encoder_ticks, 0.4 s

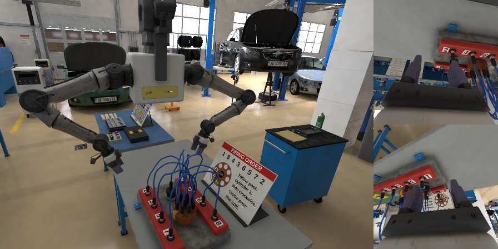R joints 57 72 -124 129 29 -29 0, 206 -267 225, 6 42 -91, -99 12 -1, 61. L joints 41 65 -109 134 26 -41 1, 184 204 230, 2 -42 -91, 100 6 0, 59. Torso joints 679. Base. Camera 1182 -300 849, -85 37 -37, 38 92 4
2695,2867,634,3521,2381,1720,2045,61,2516,2793,810,3574,2340,1576,2056,59,679,0,0,2048

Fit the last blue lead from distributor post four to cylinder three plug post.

done
